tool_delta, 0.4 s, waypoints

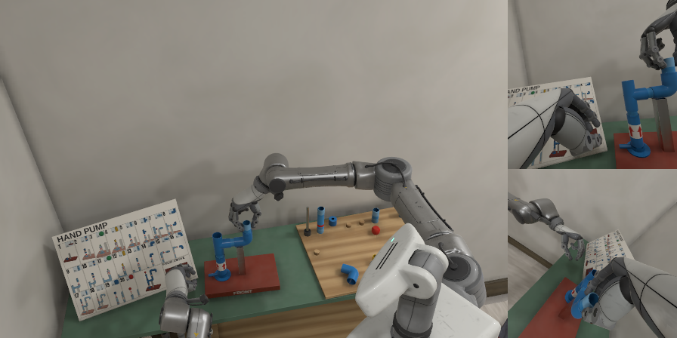R -84 1046 1135, 0 100 -2, -99 0 -10, 21, tips 15 29 134, 26 65 136, 7 67 135, -11 47 60. L -267 1160 1020, 24 72 65, 45 51 -74, 12, tips 16 -37 134, 26 -64 135, 6 -65 135, -11 -44 71. Base. Camera 1300, -3 58 81, 100 6 0

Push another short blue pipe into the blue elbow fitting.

R500500501500500500510t499495500i500508500m500507500r500499503 L500500500500500500501t500500500i500500500m500500500r500500499 B500500500
